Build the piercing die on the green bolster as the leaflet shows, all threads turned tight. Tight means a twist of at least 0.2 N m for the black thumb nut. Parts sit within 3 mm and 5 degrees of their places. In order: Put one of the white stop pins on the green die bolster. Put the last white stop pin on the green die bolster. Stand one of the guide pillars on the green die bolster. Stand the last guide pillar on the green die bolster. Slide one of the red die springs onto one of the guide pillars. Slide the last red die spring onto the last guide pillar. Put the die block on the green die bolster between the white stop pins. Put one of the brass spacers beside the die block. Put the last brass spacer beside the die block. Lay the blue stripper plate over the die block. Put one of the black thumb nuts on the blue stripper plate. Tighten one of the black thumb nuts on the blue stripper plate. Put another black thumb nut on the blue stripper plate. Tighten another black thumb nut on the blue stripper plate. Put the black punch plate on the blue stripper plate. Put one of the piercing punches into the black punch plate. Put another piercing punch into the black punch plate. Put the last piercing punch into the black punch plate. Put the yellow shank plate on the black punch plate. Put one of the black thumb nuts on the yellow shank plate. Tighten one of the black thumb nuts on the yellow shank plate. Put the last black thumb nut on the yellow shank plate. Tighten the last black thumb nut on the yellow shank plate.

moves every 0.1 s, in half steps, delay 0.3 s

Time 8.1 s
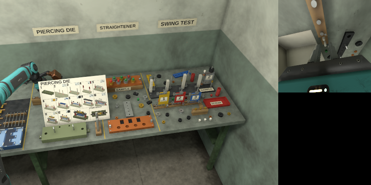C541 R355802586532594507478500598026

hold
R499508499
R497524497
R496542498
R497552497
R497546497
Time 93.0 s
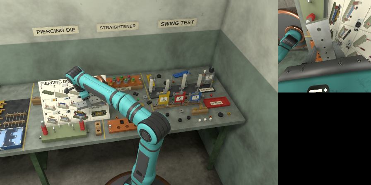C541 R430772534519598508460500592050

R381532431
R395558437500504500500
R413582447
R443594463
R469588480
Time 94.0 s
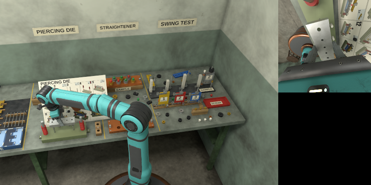C541 R395794514520598504481500598050

hold
hold
hold
R504490499
hold
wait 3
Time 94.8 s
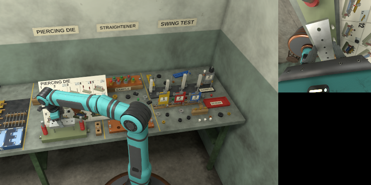C541 R395796514520598504481500598050

hold
R500492497
R500496497
R501500499
R501504499
R501504499
R501506499
R501506499
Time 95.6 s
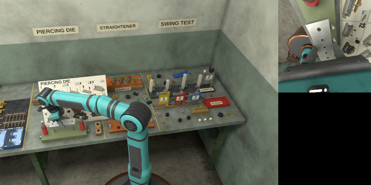C541 R395797514520598504481500598050

R501506499
R501506499
R501506499
R501506499
R501506499
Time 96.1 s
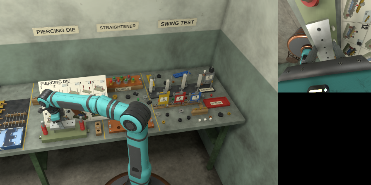C541 R395800514520598504481500598050

hold
hold
R501494499
R500492497
hold
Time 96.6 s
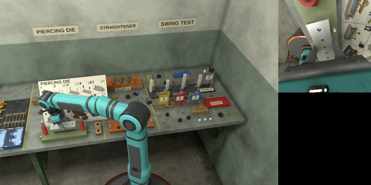C541 R395802514520598504481500598050

R502492496
R503492497
R504492499
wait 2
R501492499500500500500
R500492497
hold
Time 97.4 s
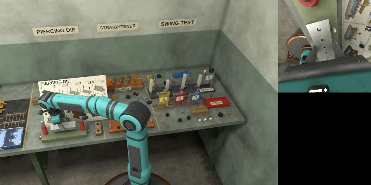C541 R395803514520598504481500598050

hold
R503490497
R504490499
hold
R503490500
hold
R500492500
hold
R500492497
hold
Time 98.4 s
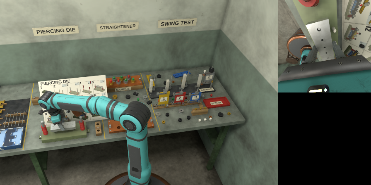C541 R395803514520598503481500598050

R503490497
hold
hold
R501510499
R501528499
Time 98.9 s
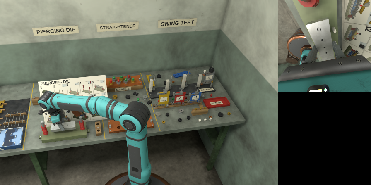C541 R395803514520598504481500598050

R501538499
R503534497
R501526499
R501518499
R501510499
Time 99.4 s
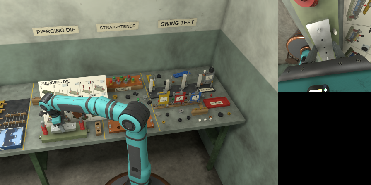C541 R395807514520598504481500598050

hold
hold
hold
R501492499
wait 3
R501490499
hold
hold
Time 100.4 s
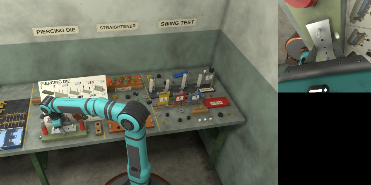C541 R395812514520598504481500598050

hold
R501498499500500500511
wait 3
R504494499
R510474499
R523452500
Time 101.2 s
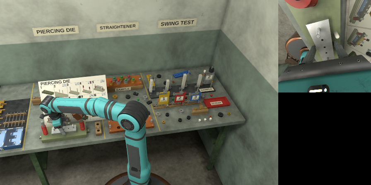C541 R394811514520598504481500598061

R552432508
R582424513
R609428518
R623438521
R633450522
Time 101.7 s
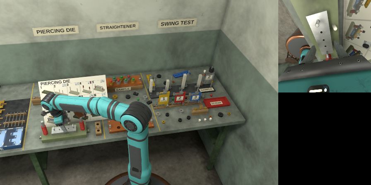C541 R399804514520598504481500598061

R635460523
R638468523501498501500
R640476524500496503477
R641480526500492503500
R641484526500490503500
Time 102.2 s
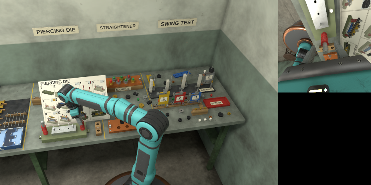C541 R424793519520598503481501598061

R640488524501490504500
R640492524500490506500
R640498524500490506500
R640500524498488504500
R640502524498488504500
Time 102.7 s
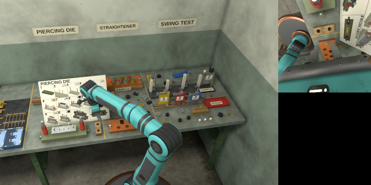C541 R452790524516599504475500597038

R640504524500488503500
R637508524501490504500
R635510523501490504500
R634512524498490504500
R634514524498490504500
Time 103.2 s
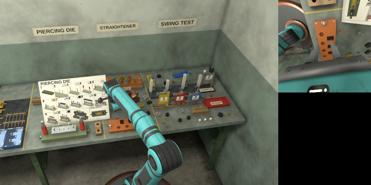C541 R480790529511599503468501595038

R631518524498490504500
R631520524500490503500
R634522524500488503500
R635526525499488501500
R637530524497488503500
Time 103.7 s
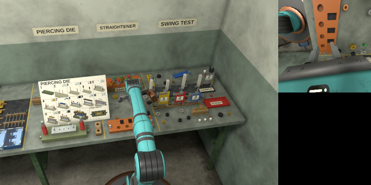C541 R507793534506600502461500592038

R637536524497490503500
R634544524498490504500
R630550522498490504500
R614556518497490503500
R593556516499492501500
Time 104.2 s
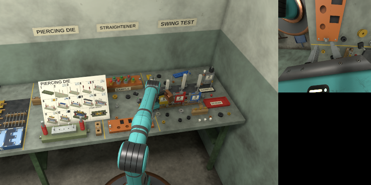C541 R534799539502600501454500589038

R562542510499494501500
hold
hold
hold
R501500499
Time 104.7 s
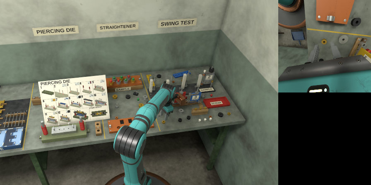C541 R553810542499600500449500586038

hold
hold
hold
R497498500
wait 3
R499520496
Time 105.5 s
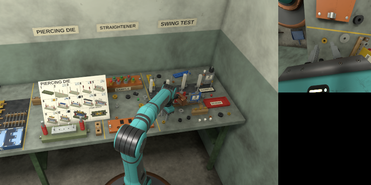C541 R554810542500600500448500586038

R497540494
R496556493
R497556494501500499500
R499542496
R499524499
hold
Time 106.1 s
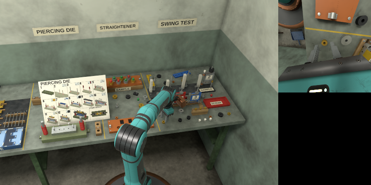C541 R553816542500600500448500586038

hold
hold
R501498499500500500462
hold
hold
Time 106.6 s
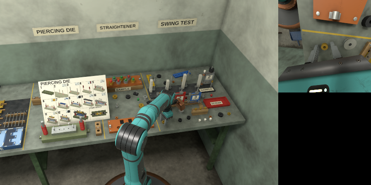C541 R553821542500600500448500586038

hold
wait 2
R494466497
R485436495
R456410489
R424404484
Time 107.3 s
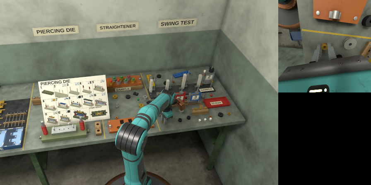C541 R553821542500600500448500586020

R396410478
R380418476
R372428473
R368434472
R365440472
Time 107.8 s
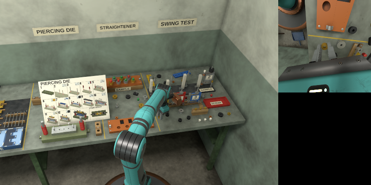C541 R543806540501600500448500586020

R363442473
R362446472
R362448472
R359450472
R359452472
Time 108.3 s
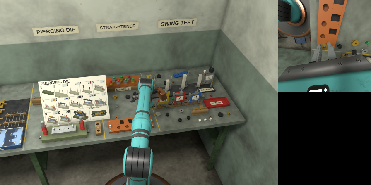C541 R517793535501600500448500586020

R356456472
R356458472
R356460472
R356462472
R355464470
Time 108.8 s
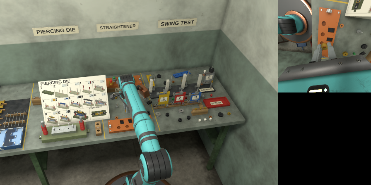C541 R489783530501600501448500586020

R353468472
R352470470
R351472471
R351476471
R351480471
